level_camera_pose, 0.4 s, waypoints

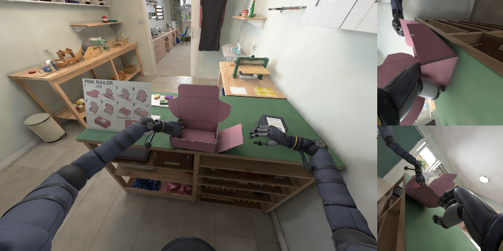R 320 463 412, -63 66 42, -63 -74 23, 30, tips 15 25 124, 21 69 125, 4 69 126, -13 70 122, -27 72 109. L -68 524 534, 12 66 74, -97 -9 24, 4, tips 16 -37 123, 22 -56 124, 4 -55 123, -12 -53 121, -28 -57 109. Base. Head 2 42. Camera 549, 0 67 74, 100 0 0
R580616353437566542437426523030t500500500i500500500m500500500r500500500l500500500 L483631384512566574403491524004t500500500i500500500m500500500r500500500l500500500 B500500500 E500500

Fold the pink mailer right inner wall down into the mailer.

R580621353437566542437426523017t501508499i500495499m500495500r500494500l500494500 L483633383513567573404491525000t502467483i498516493m500503498r500504498 E499500
